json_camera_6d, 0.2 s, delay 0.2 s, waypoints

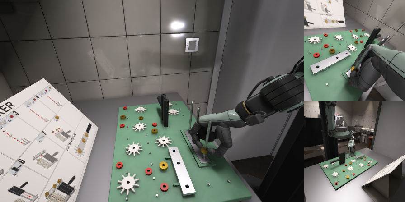R 171 162 464, -17 95 28, -60 -32 73, 8, tips 22 36 129, 24 73 131, 8 53 81, -14 49 72. Base. Camera 422, -4 -89 -46
{"arm": {"position": [0.171, 0.162, 0.464], "rotation": [-0.782, 0.046, -0.621, -0.600, -0.323, 0.732], "gripper": 0.008, "thumb": [0.022, 0.036, 0.129], "index": [0.024, 0.073, 0.131], "middle": [0.008, 0.053, 0.081], "ring": [-0.014, 0.049, 0.072]}, "base": [0.000, 0.000, 0.000]}

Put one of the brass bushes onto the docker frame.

{"arm": {"position": [0.172, 0.181, 0.474], "rotation": [-0.781, 0.040, -0.624, -0.600, -0.328, 0.730], "gripper": 0.000, "thumb": [0.022, 0.040, 0.127], "index": [0.024, 0.070, 0.129], "middle": [0.008, 0.053, 0.079], "ring": [-0.013, 0.050, 0.071]}, "base": [0.000, 0.000, 0.000]}
